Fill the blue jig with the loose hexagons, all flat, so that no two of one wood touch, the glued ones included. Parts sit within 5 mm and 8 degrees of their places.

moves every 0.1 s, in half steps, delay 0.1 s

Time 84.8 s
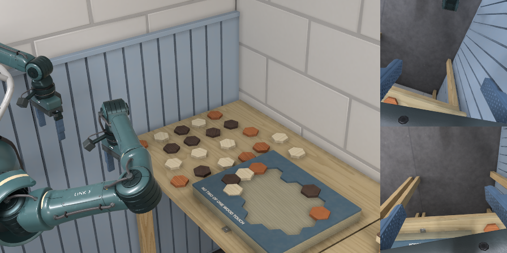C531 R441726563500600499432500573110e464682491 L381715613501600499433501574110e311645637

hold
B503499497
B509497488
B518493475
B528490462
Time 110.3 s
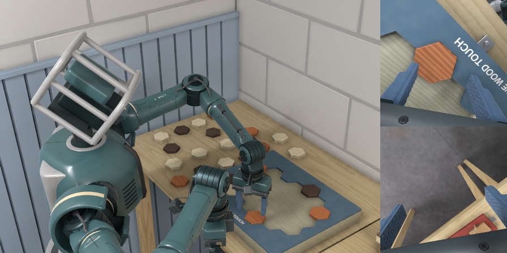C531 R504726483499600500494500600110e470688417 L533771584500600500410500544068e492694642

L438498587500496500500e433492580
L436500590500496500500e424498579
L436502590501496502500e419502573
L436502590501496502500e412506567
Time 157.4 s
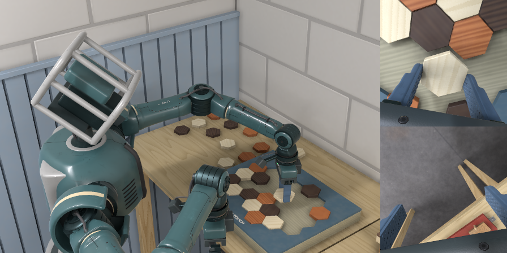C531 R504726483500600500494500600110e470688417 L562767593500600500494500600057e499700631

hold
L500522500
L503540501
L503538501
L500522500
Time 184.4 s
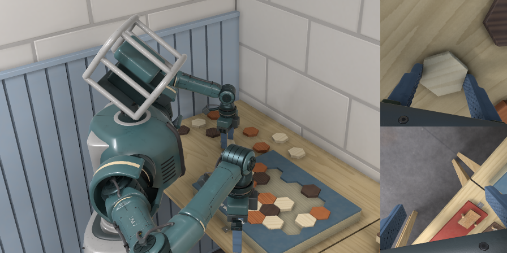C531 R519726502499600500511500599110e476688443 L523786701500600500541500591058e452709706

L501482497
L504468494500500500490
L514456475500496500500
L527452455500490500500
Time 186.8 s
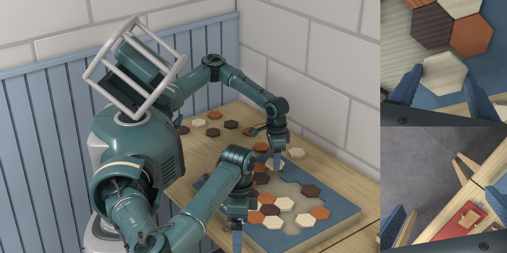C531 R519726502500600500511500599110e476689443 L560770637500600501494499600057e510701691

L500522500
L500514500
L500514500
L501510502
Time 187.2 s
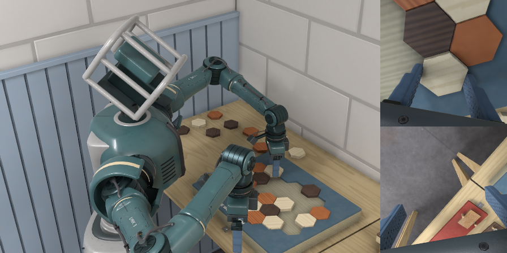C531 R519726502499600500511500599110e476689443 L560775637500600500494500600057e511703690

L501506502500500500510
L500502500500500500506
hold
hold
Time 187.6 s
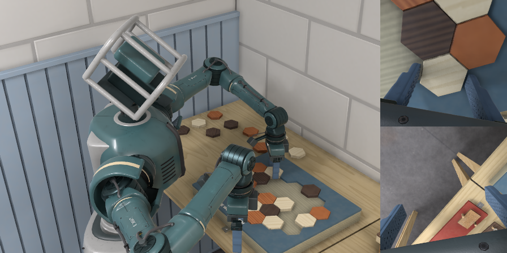C531 R519726502499600500511500599110e476689443 L560776637500600500494500600063e511703690

L500498500500500500505
L499486503
L498472512
L489474537500504500500
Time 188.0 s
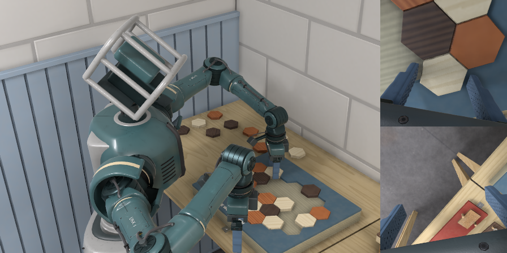C531 R519726502499600500511500599110e476689443 L560774638500600500494500600068e510702691

L479484562498510501500
L475494583498516501500
L472500593500518500500
L469504596500520500500
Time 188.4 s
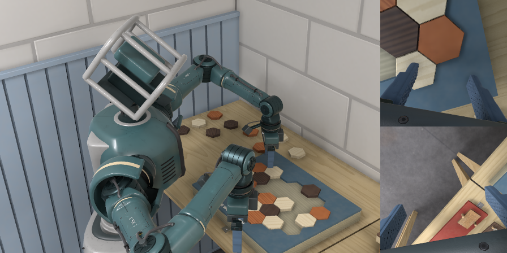C531 R519726502499600500511500599110e476689443 L555771652500600500503500600068e496703700

L470504598501520502500
L470502598501520502500
L469502596500520500500
L470504598502520499500
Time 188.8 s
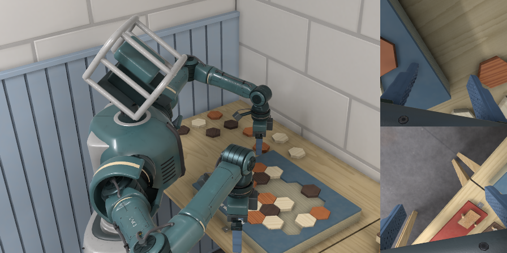C531 R519726502499600500511500599110e476689443 L549772674500600499518501598068e479705705

L470504598503522501500
L469504596501522502500
L469504596500520500500
L471502595500520500500e460510501
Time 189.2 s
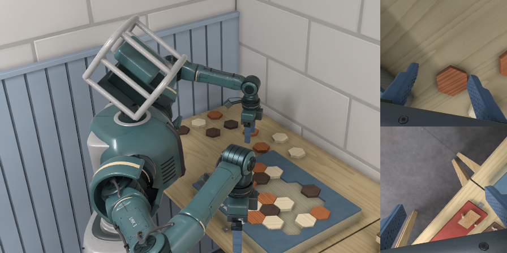C531 R519726502499600500511500599110e476689443 L542773695500600500533500594068e467706706

L471502595500520500500e467510498
L470502598500520500500e474508499
L470504598501520502500e482506498
L469506596503522501500e489504500
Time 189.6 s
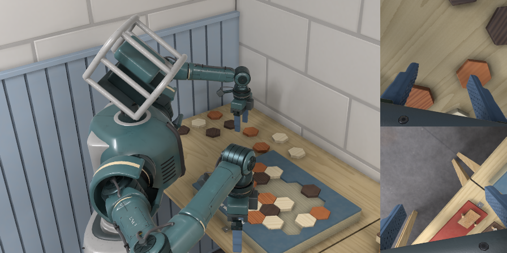C531 R519726502499600500511500599110e476688443 L535773717500600499547501588068e462708706

L472506593502520499500
L474514581500516500500
L480522564500514500500
L489526539
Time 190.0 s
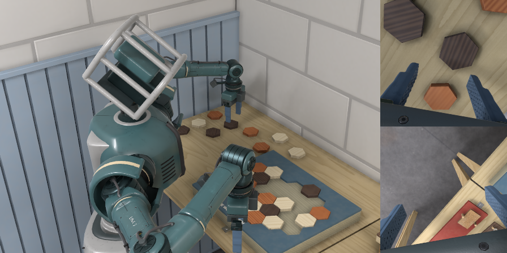C531 R519726502500600500511500599110e476688443 L529776736500600499559500581068e462708706

L496524517
L499514503
hold
L500500500
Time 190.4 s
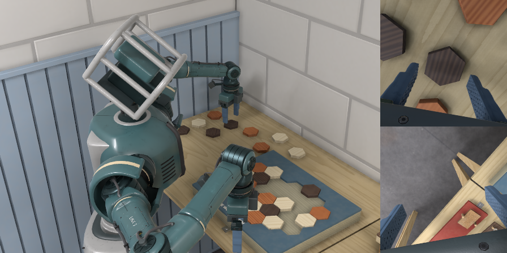C531 R519726502499600500511500599110e476688443 L528780739500600500560500580068e463708706

hold
L500504500
L501518502
L501532504
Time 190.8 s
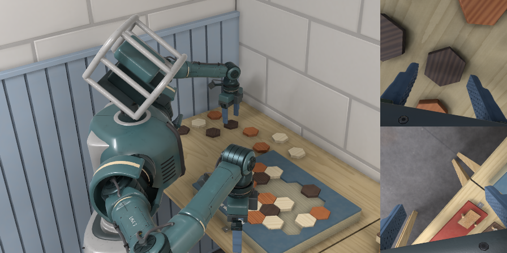C531 R519726502499600500511500599110e476688443 L528782739500600500560500580068e464708706

L501532502
L500522500
L500510500
L500504500
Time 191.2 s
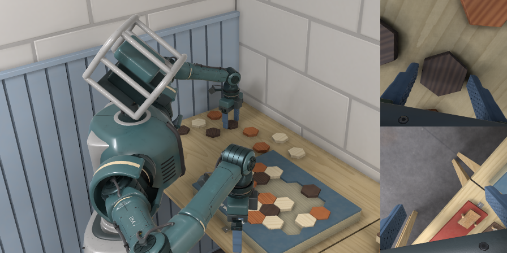C531 R519726502499600500511500599110e476688443 L528787740500600500560500580068e466707706

hold
L500500500500502500482
hold
hold
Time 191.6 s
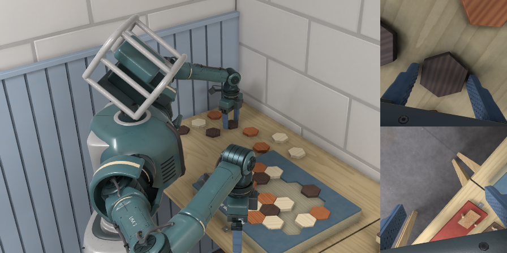C531 R519726502499600500511500599110e476688443 L528787740500600500561500579058e466707706

hold
L500498500
L501482497
L502466493500500500490
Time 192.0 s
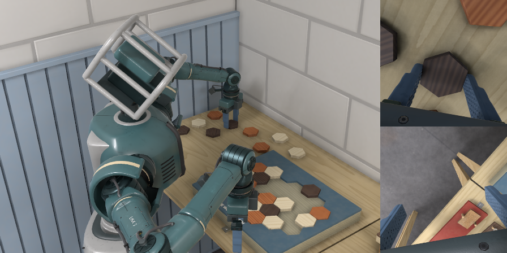C531 R519726502499600500511500599110e476688443 L528785740500600500561500579057e465707706

L509454475
L517450450500502500500
L524458424500506500500
L530472407500506500500e493506498
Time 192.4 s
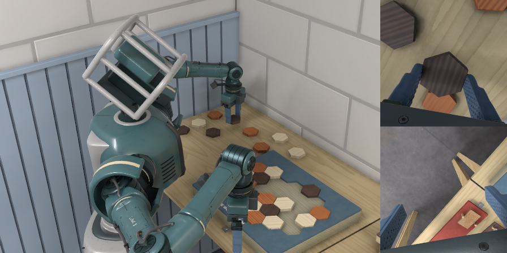C531 R519726502499600500511500599110e476688443 L532775729501600500563499578057e461707706

L531484400500506500500
L532490397498506501500
L532494395498508501500
L534494394498508501500
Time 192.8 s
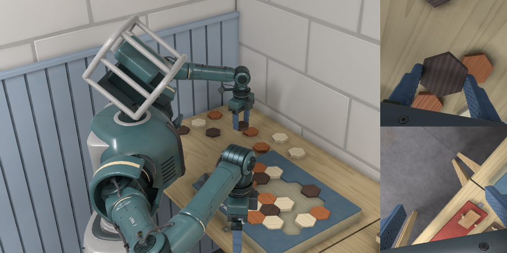C531 R519726502499600500511500599110e476689443 L539772707500600500566500575057e465707707

L532492395500506500500
L532490397500506500500
L532492397498506501500
L532492397498506501500
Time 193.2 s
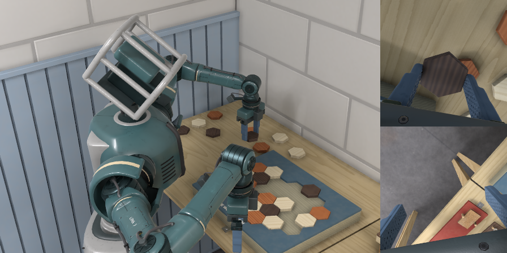C531 R519726502499600500511500599110e476689443 L546771684500600500570500572057e475705706

L532492397499508498500
L532492395499508498500
Re500500500 L532492395500506500500e578482474
L532490397500506500500
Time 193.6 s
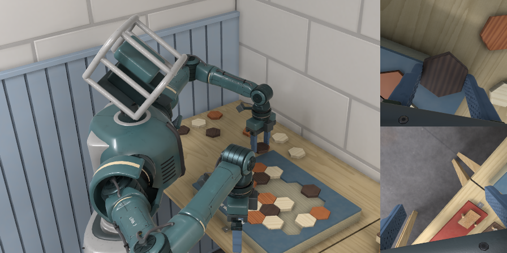C531 R519726502499600500511501599110e476689443 L553769661500600501574500568057e491703701

L534490396499506498500
L532492397498506501500
L532492397498508501500
L534490394499508498500e579482439
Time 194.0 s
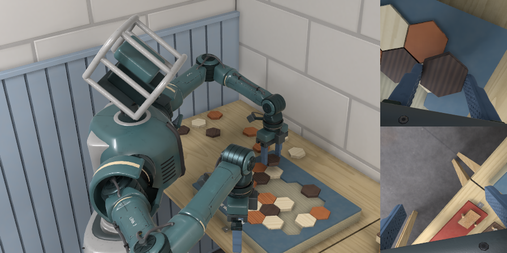C531 R519726502499600500511501599110e476689443 L560767638500600500577500564057e510700691

L532492397499506498500
L532490397500506500500
L532492397500506500500
L532492397499506498500
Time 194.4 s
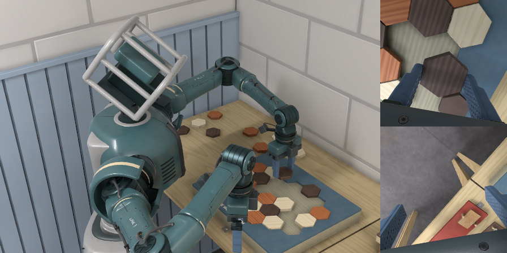C531 R519726502499600500511501599110e476689443 L567765615500600501580500560057e525698675

L532490395499508498500
L531492398500508500500e547492411
L529498409
L523504428499504498500
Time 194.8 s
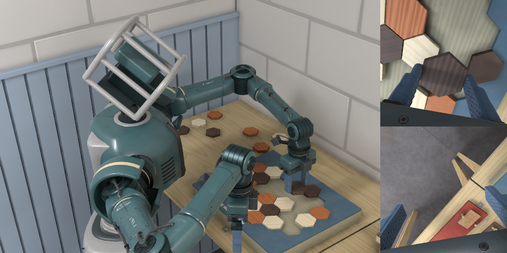C531 R519726502499600500511500599110e476689443 L574764593500600501583500556057e536697656

L514514454
L508518477
L503514492
hold
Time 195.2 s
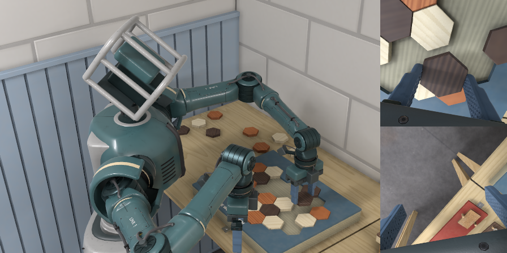C531 R519726502499600500510500599110e476689443 L576767586500600500583500555057e538700649

hold
hold
L500520504
L498540505
L499538503
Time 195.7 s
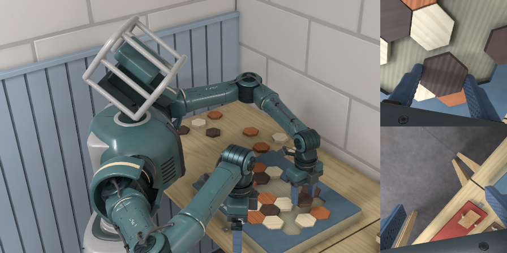C531 R519726502499600500511500599110e476689443 L575770587500600501583500555057e538702650

L500524500
L500516500
L498514501
L500510500
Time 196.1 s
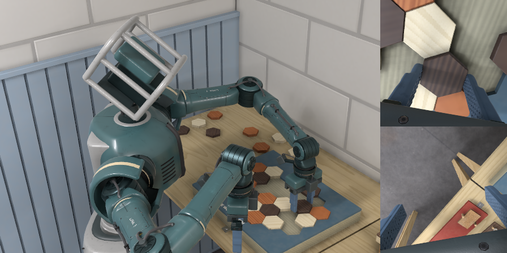C531 R519726502499600500511500599110e476689443 L575775587500600500583500555057e538704649

L500508500500500500510
L500504500500500500506
hold
hold
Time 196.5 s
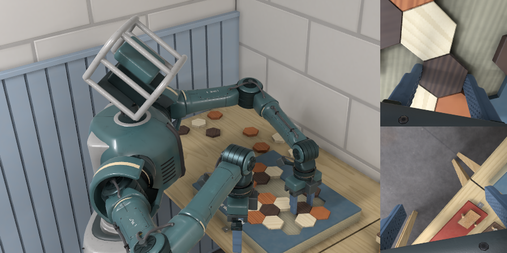C531 R519726502499600500511500599110e476689443 L575776587500600500583500555057e538705649

hold
hold
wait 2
L500498500500500500505
L500484504e498484505
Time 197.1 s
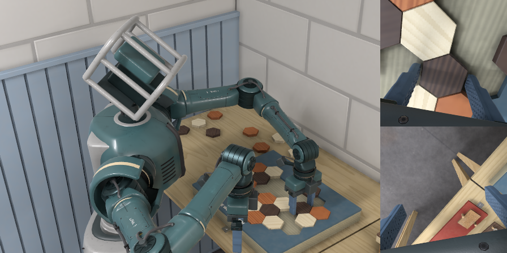C531 R519726502499600500511500599110e476689443 L575776587500600500583500555063e538705649

L501472513
L506474536500504500500
L509484565498508501500
L511492588498510501500
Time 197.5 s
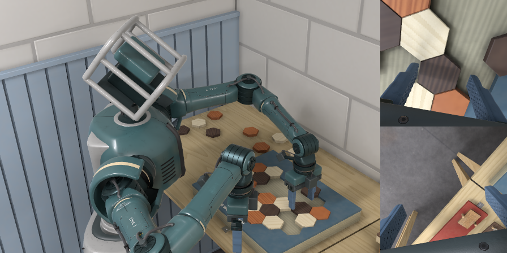C531 R519726502499600500511500599110e476689443 L576772593500600500585500553068e536702656

L511498599501512502500
L512500603503512501500e468498562
L512502601500512500500e467496558
L512502603500514500500e466498554
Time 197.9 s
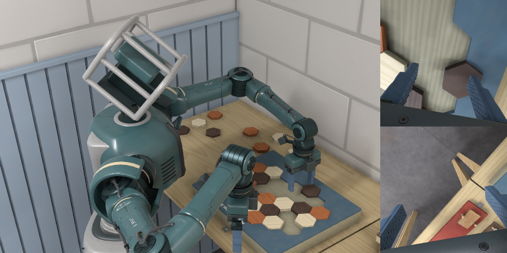C531 R519726502499600500511500599110e476688443 L579771614500600500589500546068e529701670

L513504604500514500500e464502551
L514500602500512500500e467500543
L512500601501512502500
L512500601503512501500
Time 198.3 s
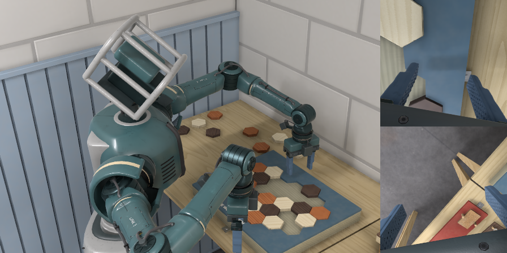C531 R519726502500600500511500599110e476688443 L582771637500600499593500537068e521702680

L513502604502514499500
L512502603500514500500
L512502601500512500500
L514504602500512500500
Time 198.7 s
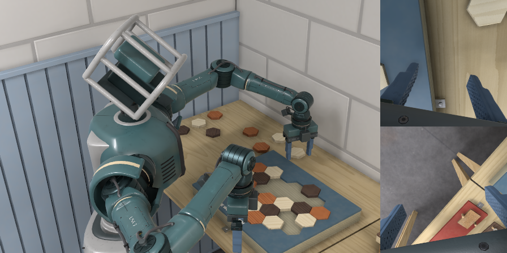C531 R519726502499600500511500599110e476688443 L584772659500600500596500527068e515703687

Re500500500 L513508598500512500500e490502508
L510520584500512500500
L508530564502510499500
L505534535
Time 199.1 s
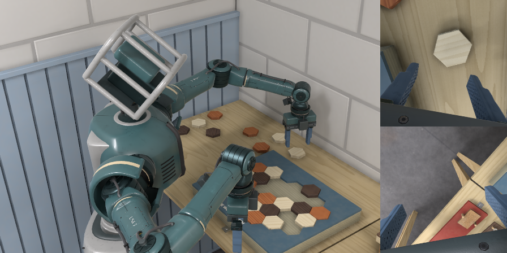C531 R519726502499600500511500599110e475689443 L587775679500600499598500519068e514705688

L503528514
L501516502
hold
hold
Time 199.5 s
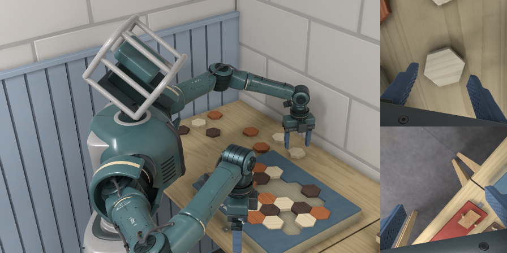C531 R519726502499600500511500599110e476688443 L587780682500600500598500517068e515707687

hold
L501514502
L501528502
L502530499
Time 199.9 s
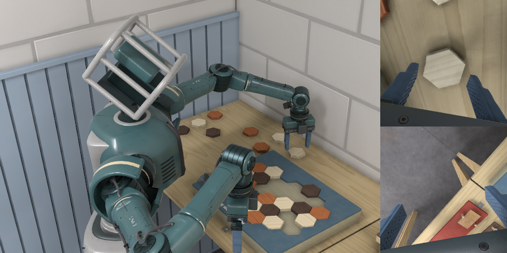C531 R519726502499600500511500599110e476688443 L587783682500600500598500518068e515708686

L502522499
L500512500
hold
hold
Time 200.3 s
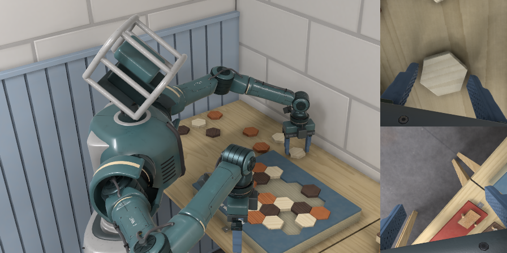C531 R519726502499600500511500599110e476688443 L588786682500600500598500517068e516710686

L500500500500500500482
hold
hold
hold
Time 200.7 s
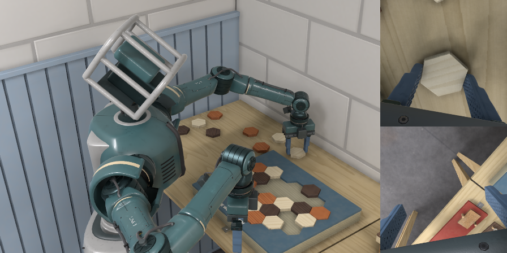C531 R519726502499600500511500599110e476688443 L588786682500600500598500517058e516710686

L500496500
L500482500
L500464496500502500490
L499448477500506500500
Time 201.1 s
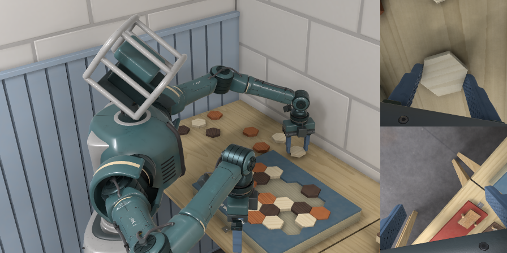C531 R519726502499600500511500599110e476688443 L588782682500600500599500517057e515708687

L501440452500512500500e499470503
Re498496501 L501448426500518500500e508472493
L501462405498520501500e518478484
L501476392499522503500
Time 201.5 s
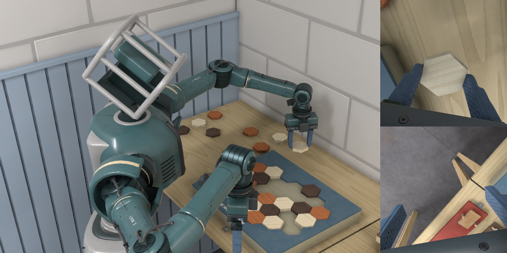C531 R519726502499600500511501599110e475688443 L588771667500600500600500505057e516703686

L502482390500524500500
L502486390500524500500
L500488390500522500500
L501488392500522500500e536492456
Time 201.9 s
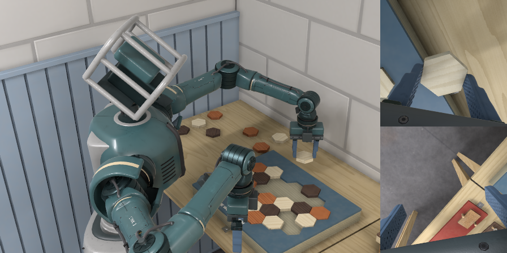C531 R519726502499600500511500599110e475688443 L588768643500600501599500487057e523702678

L502488392498524501500e535492452
L501488388498524501500e536492445
L500488390500522500500e535494441
L502486390500522500500e533492436
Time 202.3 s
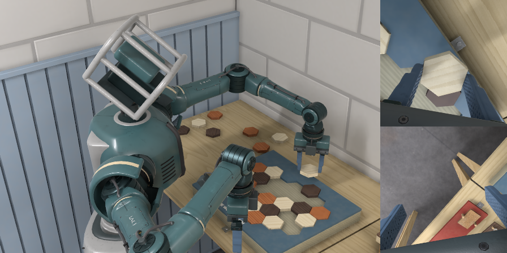C531 R519726502499600500511501599110e475688443 L588765618500600500595500470057e531700666

L501488392498522501500e531494432
L501494405500520500500
L502502422499514498500
L500512451499508498500
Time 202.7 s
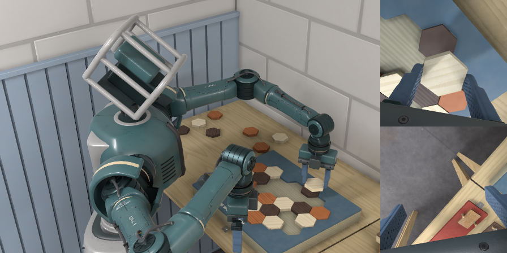C531 R519726502499600500511500599110e475688443 L588764597500600500590500456057e537700652

L499518477
L500514494
hold
hold
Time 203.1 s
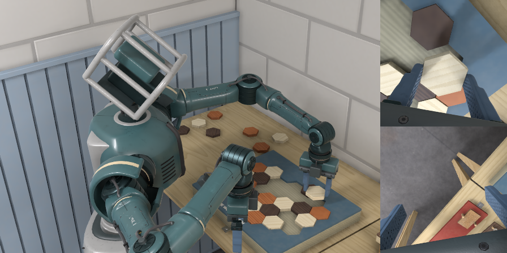C531 R519726502499600500511500599110e475688443 L588767594500600500589500455057e538701649

L500520500
L501540502
L501538502
L500524500500498500500
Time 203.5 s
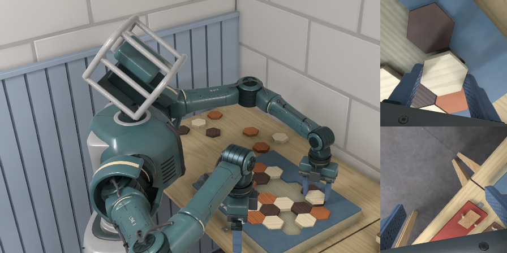C531 R519726502499600500511500599110e475688443 L588773595500600500589500455057e538704649

L500514500
L500514500
L500512500
L500506500500500500510
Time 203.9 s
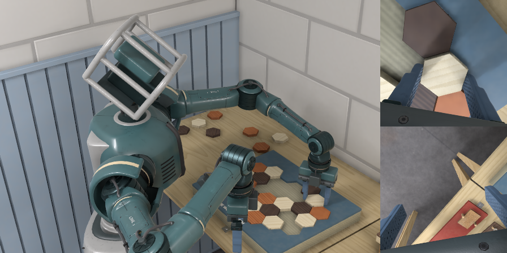C531 R519726502499600500511500599110e475688443 L588776595500600500590500456057e538706649

L500502500500500500506
hold
L500500500
L500498500500500500505
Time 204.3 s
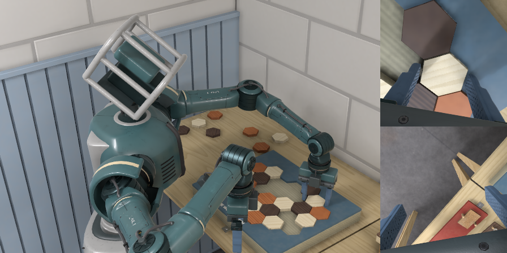C531 R519726502499600500511500599110e475688443 L588776595500600500590500456063e538706649

L500484504e500486504
L499470513e496476512
L495474543500496500500
L492484572500490500500
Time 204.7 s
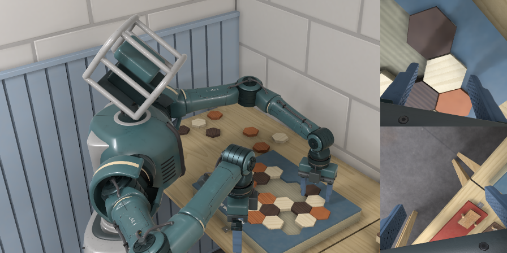C531 R519726502499600500511500599110e475688443 L587772599500600500590500457068e537703653

L490494594500484500500
L488498606500480500500
L487500608500480500500e457494577
L489502608500480500500e456492569
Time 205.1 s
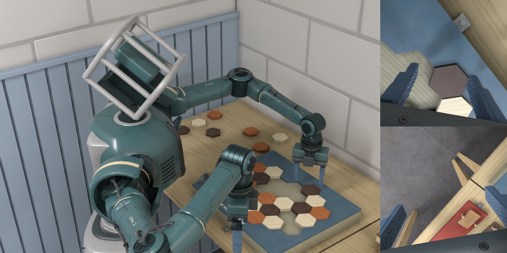C531 R519726502499600500511500599110e475688443 L585771621501600500595499470068e530702670

L488502610501480502500
L488502612501480502500
L488502610500480500500
L487502608500480500500
